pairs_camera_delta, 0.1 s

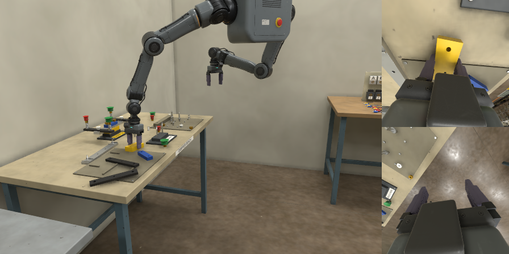R 167 -305 1985, 3 96 28, 83 -18 53, 94. L -309 103 1564, -1 98 20, 91 9 -41, 48. Base. Camera 544, -3 -96 -28

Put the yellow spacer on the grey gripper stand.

R: position x=+0 y=+0 z=+0 | L: position x=+1 y=-21 z=-3 rotation rx=-0.1 ry=+0.0 rz=+0.2 grip=-14 | base forward=+0 left=+0 turn_left=+0.0
